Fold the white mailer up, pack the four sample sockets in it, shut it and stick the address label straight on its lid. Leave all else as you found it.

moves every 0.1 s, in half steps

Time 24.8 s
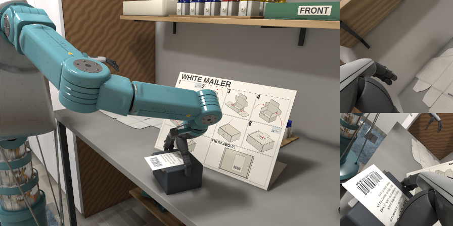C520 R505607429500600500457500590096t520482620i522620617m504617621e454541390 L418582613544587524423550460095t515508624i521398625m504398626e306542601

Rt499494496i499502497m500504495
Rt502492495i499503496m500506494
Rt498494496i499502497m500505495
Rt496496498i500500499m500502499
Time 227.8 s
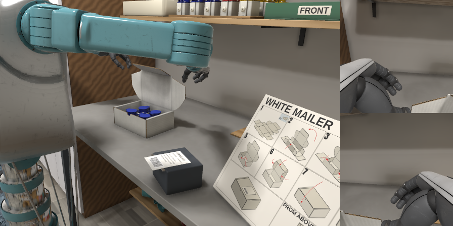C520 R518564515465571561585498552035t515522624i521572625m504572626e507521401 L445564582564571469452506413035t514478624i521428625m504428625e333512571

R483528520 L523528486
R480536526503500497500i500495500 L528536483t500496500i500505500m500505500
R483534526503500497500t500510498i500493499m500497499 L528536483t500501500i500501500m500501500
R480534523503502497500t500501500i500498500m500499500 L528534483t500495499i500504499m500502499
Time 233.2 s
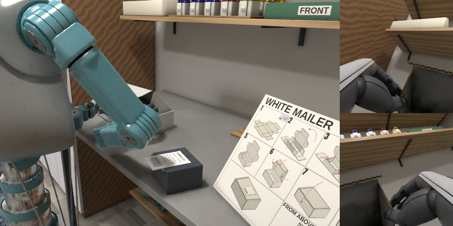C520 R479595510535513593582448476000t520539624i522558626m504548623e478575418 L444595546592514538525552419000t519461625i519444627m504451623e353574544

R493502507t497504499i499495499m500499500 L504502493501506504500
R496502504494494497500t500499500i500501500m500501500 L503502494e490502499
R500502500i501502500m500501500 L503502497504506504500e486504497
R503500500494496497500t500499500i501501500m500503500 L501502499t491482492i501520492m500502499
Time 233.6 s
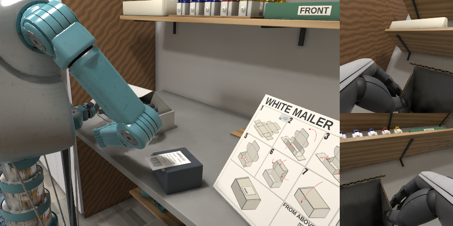C520 R479595510534515593582447478003t521537625i521560627m504548623e479575418 L443595546592515537524554419000t517462625i519444627m504452623e352574544

Rt500499500i501502500m500503500 L500502497501504504500
R499500499t499495500i501504500m500508501
R484498487500498500500t496488499i500509498m500515501 Lt490479491i497517493
R473496473t495483499i500515497m500517501
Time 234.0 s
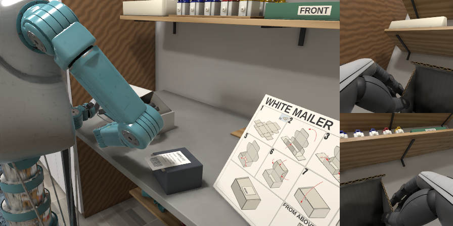C520 R478595509533516593582446480015t520532625i522564626m504558624e479574416 L443595546591516537524554419000t519464625i522446627m504453623e351574544

R476492462497494500500t496482500i499520497m500518501
R489488458492490497500t498483500i499520498m500520501 Li499518493
R513486462483484492500t499483500i499515501m500520501
R534482469476478487500i500508502m500515501
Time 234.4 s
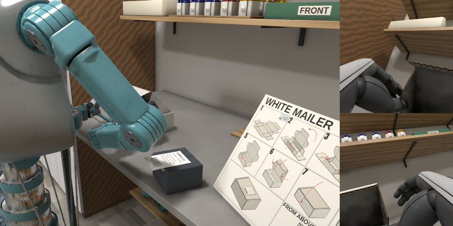C520 R476592501527521594581443489061t516510624i521588624m504583625e483571408 L443595545592515536523554419000t517464625i521445627m504453622e351574544

R544480473473476485500i500502502m500508500e561426445
R545480474473476485500e555422448
R541480479473478485500
R538478484472478486500t499500500
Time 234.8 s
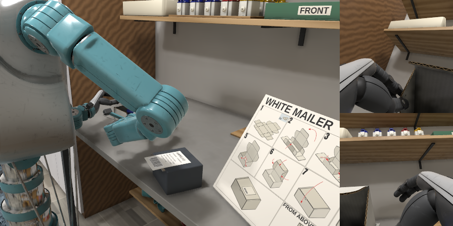C520 R484589496515537592574435514073t516503624i521590626m504590625e495555396 L443595545592516537523554419000t517464625i521445627m504453622e351574544

R534476494473476487500
R531474500473476487500
R527474507473478485500
R525472511473478485500
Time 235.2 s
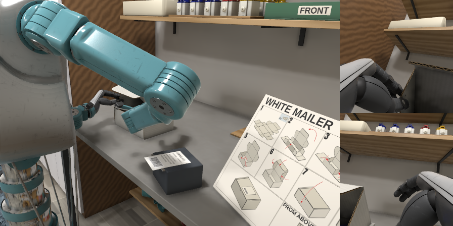C520 R490585495505554584563433539073t515503624i521590626m504590625e499542388 L443595545592516537523554419000t517464625i521445627m504453622e351574544

R521472515472476486500
R521472518472476486500
R520472520473478487500
R521472518473478487500
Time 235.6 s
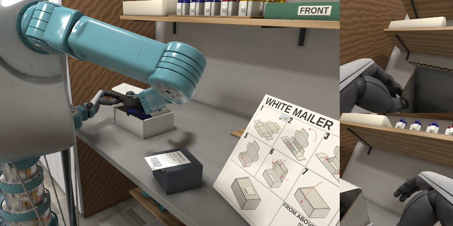C520 R495579498498569572548437562073t515503624i521590626m504590625e502532385 L443595545592516537523554419000t517464625i521445627m504453622e351574544

R520472520472478486500e516446513
R518472521473476485500e517442523
R513470524472478486500
R507470527470480487500
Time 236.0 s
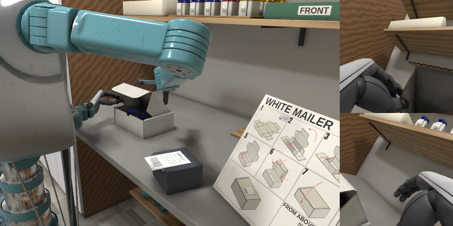C520 R498574502495583556530447580073t515503624i521590626m504590625e505520390 L443595545592516537523554419000t517464625i521445627m504453622e351574544

R494466531469484486500
R480462537467490487500
R453460547466504489500e496386606
R427462554467516490500e486414622
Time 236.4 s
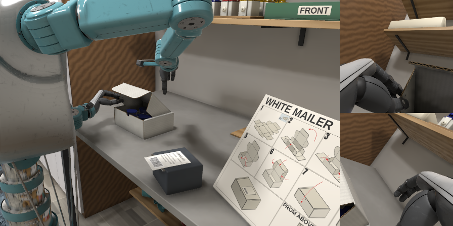C520 R494567509500593536521464591073t515503624i521590626m504591625e507498407 L443595545592516537523554419000t517464625i521445627m504453622e351574544

R407478560473522493500e481450633
R403494564480524497500
R404512565489528500500
R407520565494530500500e452510642
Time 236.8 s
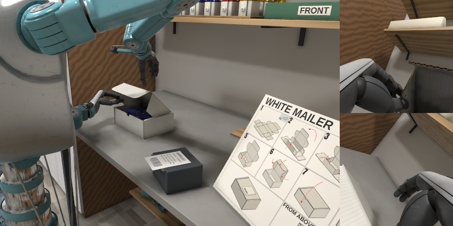C520 R475565521508598521536478591073t515503624i521590626m504591625e501491436 L443595545592516537523554419000t517464625i521445627m504453622e351574544

R407524565497530500500e440518637
R413522562500526500500e430518622 Le494500500
R444514540500516500500
R477506514500506500500
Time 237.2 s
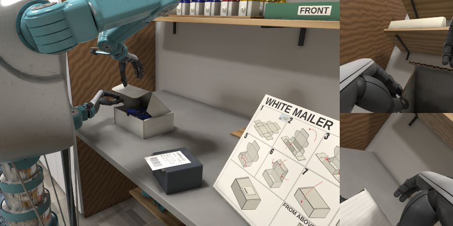C520 R458570533511598517552479583073t515503624i521590626m504591625e489495459 L443595545592515537523554419000t518464625i521445627m504453622e351575543

hold
hold
hold
R500512494500504500500e506522500 Lt495489497i499509497
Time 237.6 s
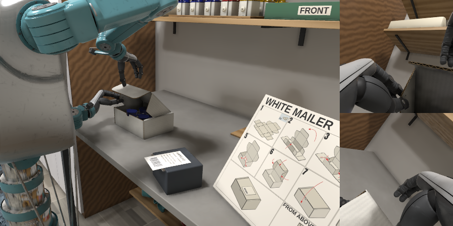C520 R458570533511598518552479583073t515503624i521590626m504591625e488495460 L443595545592516537523554419000t518464625i521445627m504453622e351575543

R497524489500508500500e511544503 Lt499500500i499500500
R496532487500510500500e507544507 Lt500501500i500499500m500499500
R496530487500510500500e499526510 Lt500502499i500498500m500498500
R497518492 Lt500502499m500497500
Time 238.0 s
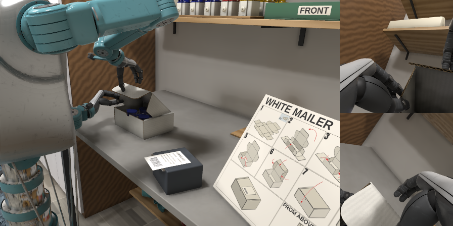C520 R457575531512598517557479579072t515503624i521590626m504591625e489502461 L443595545592516536522555419003t518466625i521443627m504453622e351575544

L499498499t500503500i500498500m500496501
R500502500 L484498490t499507500i500488500m500489502
L469496480t498512499i500484497m500483502
Rt501500500 L456492482503504506500t498515499i500484497m500480501
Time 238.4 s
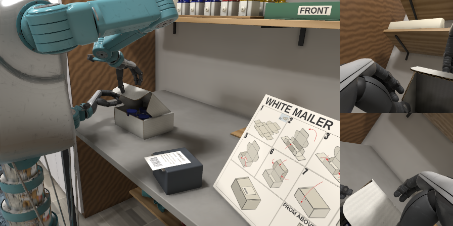C520 R457576530512598516558480579072t515503624i521590626m504591625e489503462 L440595543592516536522555419021t517473625i521433626m504441624e348575543

L453486493506510511500t498516500i500486499m500480501
L462484516510518518500t499516500i500486501m500481501
L473482533514522523500t500517500i500485500m500481500
L479480541514524525500t500517500i500485500m500482500
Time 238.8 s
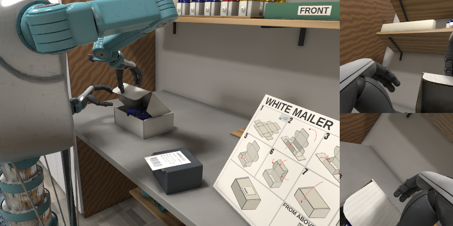C520 R457576530512598517558480579073t515503624i521590626m504591625e489503462 L432592545593526527506562421063t515493625i521414626m504416625e337567551

L482480541514524525500t500518499i500484500m500482500e451424552
L486480542514524528500t500514498i500485499m500484500
L492480540514524528500
L499478535513524527500t500503499
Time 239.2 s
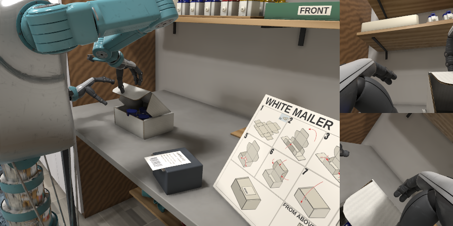C520 R457576530512598517558480579073t515503624i521590626m504591625e489503462 L429588553590542514480568429096t515511623i521395625m504395625e327551560

Rt499500500 L504478533514524525500
L510478532514524525500
L514480531514524528500
L520478528514524528500
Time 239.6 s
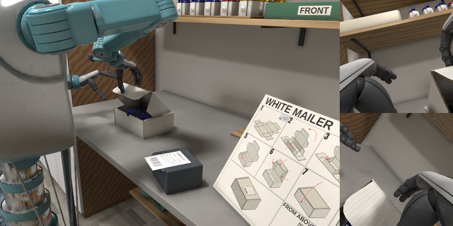C520 R457576530512598517558480579073t515503624i521590626m504591625e489503462 L431585559581558505455568442096t515512623i521395625m504394625e322539564

L523478528513524527500
L523480528513524527500
Rt500501501 L523480528514524528500
L524480527514524528500e517452517
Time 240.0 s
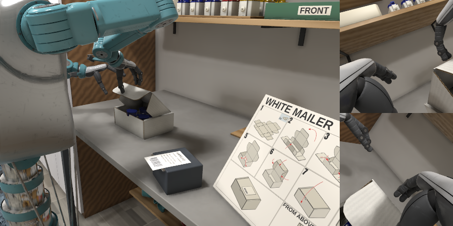C520 R457576530512598516558480579073t515503624i521590626m504591625e489503462 L435581565569573498433562458096t515512623i521395625m504394625e321531566

L526480525513524527500e528446520
L526482523513526527500e540442520
L528486520513526527500e551434520
Rt500500499 L534492517511526525500e567430518
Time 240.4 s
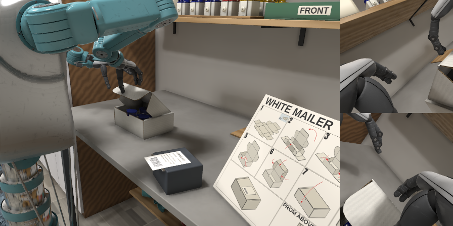C520 R457576530512598516558480579072t515504625i521590626m504591625e489502462 L440578569552585494416550478096t515512623i521395625m504394625e329519570

L540502514510526527500
L547518504506528525500
Rt501500500 L557532494501530524500
L565544486497530525500
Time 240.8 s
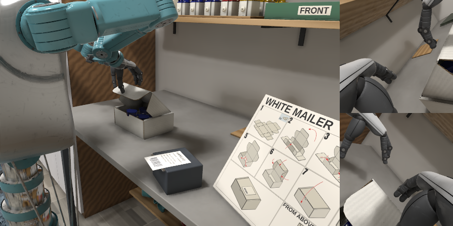C520 R457576530512598516558480579072t515504624i521590626m504591625e489502462 L449581570535593489406535498096t515512623i521395625m504394625e348510573

L568550483497530525500
L569554479496530524500
L569554479496530521500
L566550481496528521500
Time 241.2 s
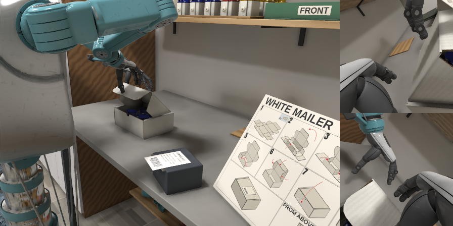C520 R457576530512598516558480579072t516504624i521590626m504591625e489502462 L462592566514597480404518519096t515512623i521395625m504394625e372515569

L562548483497526520500
L540544483499518513500
Rt500499500 L510542487500508506500
L490542493501500501500
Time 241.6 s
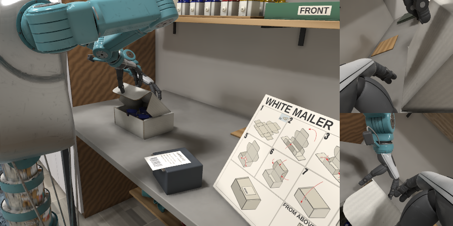C520 R457576530512598516558480579072t516503624i521590626m504591625e489502462 L470602562501597477406509532096t515512623i521395625m504394625e389526559

Rt499500500 L487542493
L491530494
hold
hold
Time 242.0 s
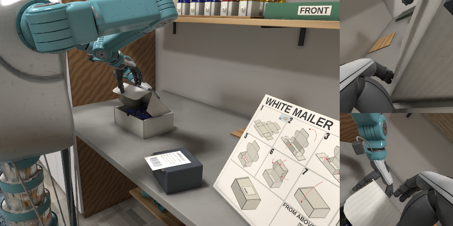C520 R457576530512598516558480579073t516503624i521590626m504591625e489502462 L468608560502597477405509531096t515512623i521395625m504394625e388529559

hold
hold
hold
L501500501
hold
Rt499501500
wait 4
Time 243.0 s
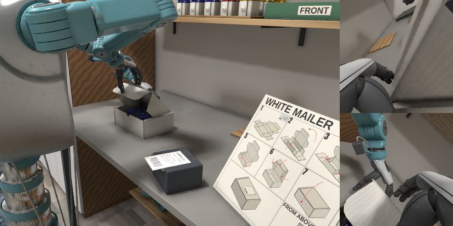C520 R457576530512598516558480579072t515503624i521590626m504591625e489502462 L468608561502597478405509531096t515512623i521395625m504394625e388529559

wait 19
Rt500501501
hold
hold
hold
hold
Rt500500499
hold
hold
hold
hold
hold
hold
hold
R500504500
R503522503 L496500496
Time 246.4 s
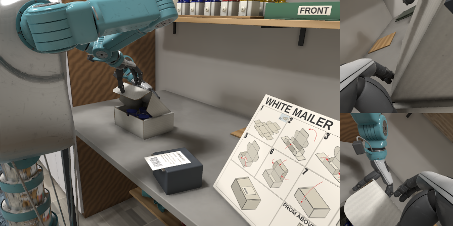C520 R457576530512598517558480579072t515504624i521590626m504591625e489502462 L468608561502597478405509531096t515512623i521395625m504394625e388529559

R506540506501500499500t500499500e504542504 L491500494
R507550507503500497500e507562501
R509550508506500497500e508568497 L497500500
R509546508507500496500e506566494
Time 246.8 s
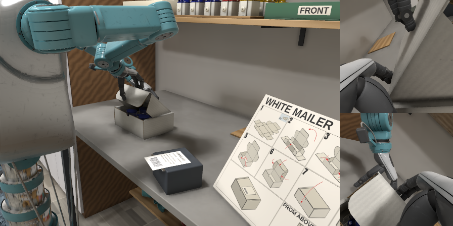C520 R458585532513597518558477579073t515502624i521590626m504591625e490513462 L467608560502597478405509531096t515512623i521395624m504394625e387528561

R510542507507500496500e501554496
R507536504507500496500e500540497
R504532501507500496500t500502500i501499499e499540496
R499528499t500503501e499538496
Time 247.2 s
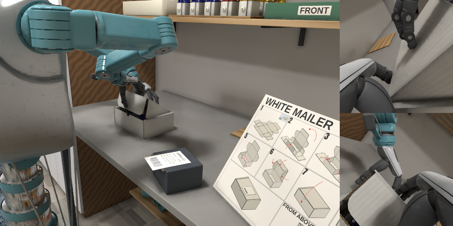C520 R459592533516596523557472577076t515501624i521591625m504591625e490523461 L467608560502597478405509531096t515512623i521395624m504394625e387528561

R496524496t500504501e497536494
R497518497t500505501 Li500499499
Ri500498501m501499500
Rt500505500i500492501m501497500 L500502500i501498499
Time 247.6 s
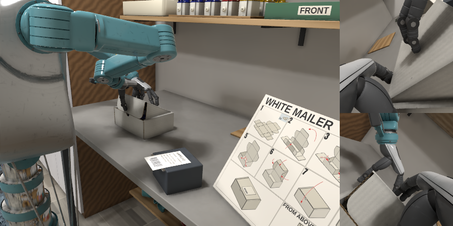C520 R459594532517595525557470577076t515501624i521592625m504592625e490527460 L467607560502597478405509531096t515512623i520396625m504394625e387528560

R500510500497500500500t500507500i500491501
hold
Rt500507501m500497500 Li501497499
Li501496499
hold
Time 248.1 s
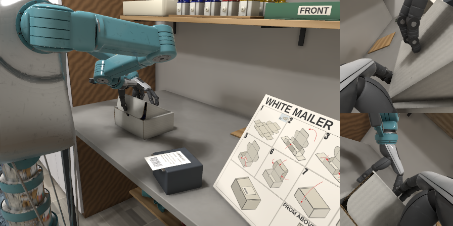C520 R459594532518595525557470577076t515501624i521591625m504591625e490527461 L467608560502597478405509531096t515512623i521394624m504394625e387528560

hold
R500512497496500504500t500506500i500494500m500498500
R500514497493500504500t500502500i500498500m500499500 Li500501500
R499516496493500504500t500499500i500501500m500501500 Li500502501
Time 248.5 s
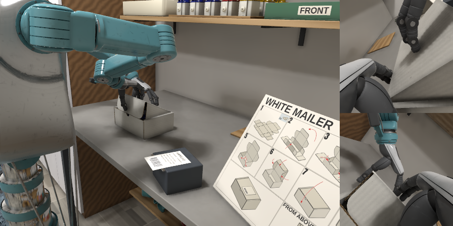C520 R459594532517596524557471577076t515501624i521592624m504592625e490527460 L467608560502597478405509531096t515512623i521393623m504394625e387528560

R497516494492498506500t500498500
R499518493492498506500t500497500i500501500m500501500
R499520493490500507500t500497500m500501500
R500514497492500506500t500496500i500504500m500504500
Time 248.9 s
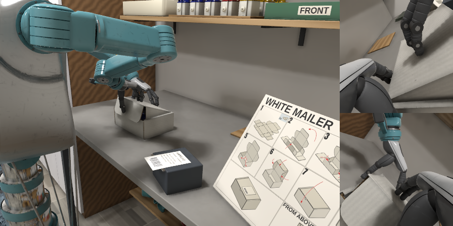C520 R458596531514597520557475578084t515496624i521595624m504595624e490527460 L467608560502597478405509531096t515512623i521393624m504394625e387528561

R499510496493500504500t500492499i500511500m500510501 Li500501500
R499510493493500504500t499491498i500512499m500513501
R497510494493500504500t499493497m500512500 Li500501500
R496508496493500504500i500503498
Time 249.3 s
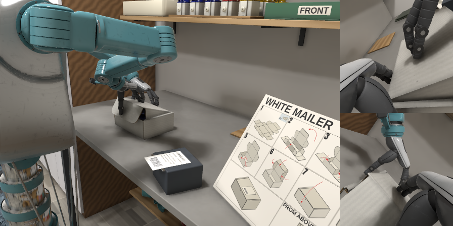C520 R457598530512598516558480579096t515486622i521608623m504609625e490528460 L467608560502597478405509531096t515512623i521395624m504394625e387528561

R494510494i500499500m501503500 Li500499500
R496512496494500506500t500501500i500497501m501500500 Li500499500
R497514497493500507500t500503502i500493503m501498501
R497516497t500504502i499491503m500496501
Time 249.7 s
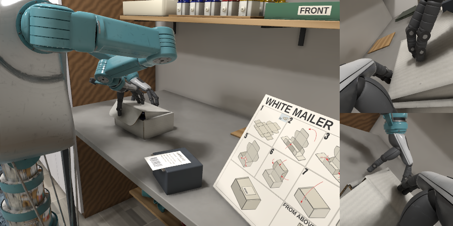C520 R457599529509599513559484579096t515485621i521609623m504612625e490528460 L467608560502597478405509531096t515512623i521394624m504394625e387528561

R497518497494500503500t500502501i499489503m500496501
R497520497t500501501i499489503m500495501
R497518497i500490503m500494501e497502503
R499518496i500490502m500494501
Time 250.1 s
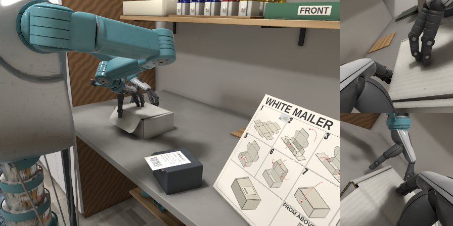C520 R456602529509599512559484579096t515487623i521602625m504611625e490529460 L467608560502597478405509531096t515512623i521394624m504394625e387528561

R499518496i500489502m500493501
R497518494i500490502
Ri500489502m500493501
hold
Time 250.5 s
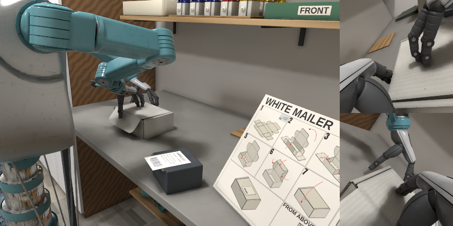C520 R457602529510599514559483579096t515488623i521601625m504609625e489529460 L467608560502597478405509531096t515512623i521394624m504394625e387528560

hold
Rm500492502
hold
hold
Rm500492502
Ri501490503m500491502
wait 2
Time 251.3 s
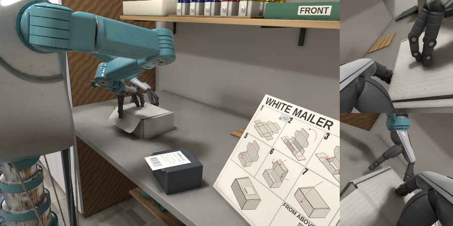C520 R457602529510598514559482579096t515488623i521600626m504608625e489530460 L467608560502597478405509531096t515512623i521394624m504394625e387528560

Ri500490502m500490502
hold
Ri500491501
Ri500492501
hold
Rm500490501
hold
Ri500491502
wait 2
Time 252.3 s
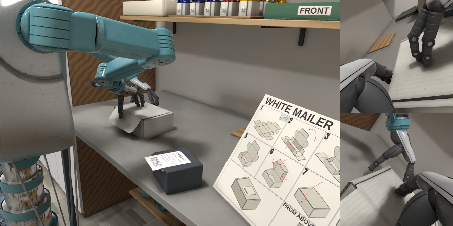C520 R457602530511598514559482579096t515488623i521599626m504607625e489529460 L467608560502597478405509531096t515512623i521394624m504394625e387528560

Rm500490502
hold
hold
Rm500489502
hold
hold
hold
hold
hold
Ri501491502
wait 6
Ri500492501m500489501
hold
hold
hold
